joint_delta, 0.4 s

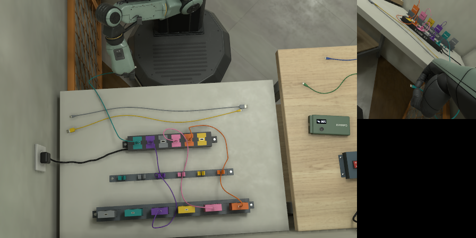R joints 65 -9 132 38 -107 -55, 320 -211 809, 0 3 -100, 99 13 1, 0, tips 22 46 128, 25 64 130, 8 54 76, -13 51 67. Torso joints 577. Base. Camera 818 -55 2269, -20 1 -98, 5 100 0

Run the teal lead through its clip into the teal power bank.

R357554580395494808500t501508496i502491495m500500500r500500500 B500500500
